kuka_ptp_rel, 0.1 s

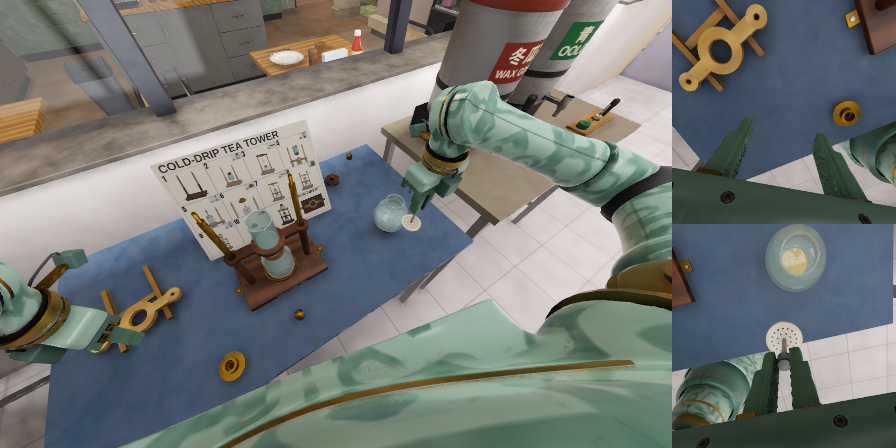R joints 51 64 -43 129 125 -131 91, 372 -298 251, 1 0 -100, 21 -98 0, 13. L joints 98 79 -110 137 103 -93 60, 318 320 204, 0 1 -100, -46 -89 -1, 60. Torso joints 332. Base. Camera 136 -23 637, 53 -18 -83, -33 -95 0

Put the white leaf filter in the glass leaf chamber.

R: PTP_REL {A1 5.26, A2 -2.85, A3 -3.82, A4 0.91, A5 3.43, A6 -1.97, A7 6.28}
R: GRIP(0.4)
